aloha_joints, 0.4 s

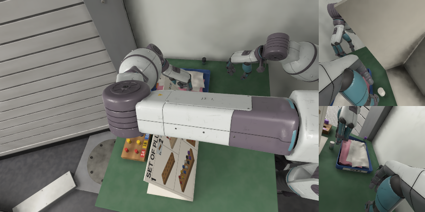R joints 8 23 -27 138 1 -92 30, 443 -101 88, 0 -1 -100, 100 9 0, 36, tips 21 29 154, 30 86 154, 6 86 154. L joints 97 37 -117 86 131 -69 -99, 577 155 77, -10 8 -99, 68 74 -1, 16, tips 21 -32 153, 23 -84 155, 8 -54 93. Torso joints 554. Base. Camera 122 564 945, 47 -27 -84, -68 -72 -14
[1.696, 0.652, -2.047, 1.500, 2.280, -1.205, -1.728, 0.14, 0.021, -0.032, 0.153, 0.023, -0.084, 0.155, 0.008, -0.054, 0.093, 0.141, 0.393, -0.466, 2.402, 0.020, -1.610, 0.525, 0.31, 0.021, 0.029, 0.154, 0.030, 0.086, 0.154, 0.006, 0.086, 0.154, 0.554, 0.000, 0.000, 0.000]

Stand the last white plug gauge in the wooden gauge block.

[1.689, 0.660, -2.048, 1.505, 2.274, -1.201, -1.731, 0.14, 0.021, -0.032, 0.153, 0.022, -0.084, 0.155, 0.008, -0.054, 0.093, 0.141, 0.393, -0.466, 2.402, 0.020, -1.609, 0.525, 0.31, 0.022, 0.029, 0.153, 0.030, 0.086, 0.155, 0.006, 0.086, 0.155, 0.554, 0.000, 0.000, 0.000]
